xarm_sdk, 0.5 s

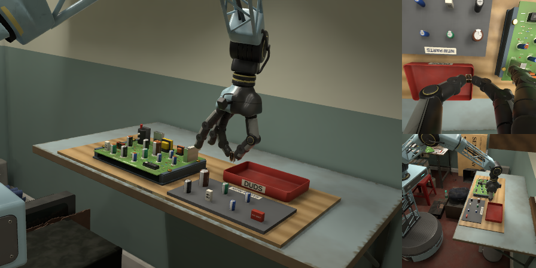R 828 113 898, -1 4 -100, -10 99 4, 8, tips 0 -17 175, 30 94 176, 0 14 178, -30 94 176. Base. Camera -1 -534 1213, 71 66 -26, 69 -72 8
arm.set_servo_cartesian([827.9, 113.2, 898.4, 177.4, -0.5, -174.3])
arm.set_gripper_position(46)
arm.move_thumb(0.0, -17.5, 175.0)
arm.move_index(30.3, 94.3, 176.5)
arm.move_middle(0.0, 14.1, 177.8)
arm.move_ring(-30.3, 94.2, 176.0)
base.move(0.0, 0.0, 0.0)

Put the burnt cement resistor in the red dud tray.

arm.set_servo_cartesian([841.8, 82.1, 886.0, 178.0, 0.0, -174.3])
arm.set_gripper_position(0)
arm.move_thumb(0.0, -6.7, 170.8)
arm.move_index(30.3, 95.0, 176.4)
arm.move_middle(0.0, -3.5, 170.1)
arm.move_ring(-30.3, 94.4, 175.9)
base.move(0.1, 0.0, 0.0)
